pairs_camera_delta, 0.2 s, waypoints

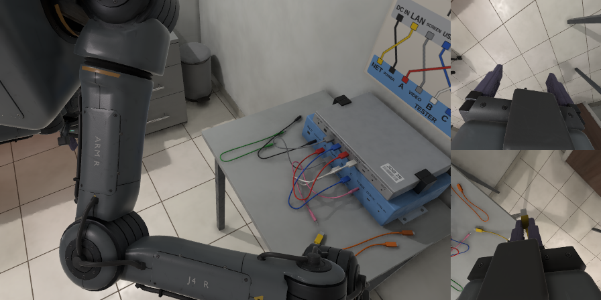R 222 310 571, 37 66 65, -23 74 -63, 14. L -450 -7 1022, -1 64 77, 98 15 -12, 94. Base. Camera 1604, 1 -64 -77

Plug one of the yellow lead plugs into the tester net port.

R: position x=-1 y=+3 z=-7 rotation rx=+0.0 ry=+0.6 rz=+0.7 grip=-14 | L: position x=+0 y=-1 z=+0 rotation rx=+0.1 ry=+0.0 rz=+0.0 | base forward=+0 left=+0 turn_left=+0.0
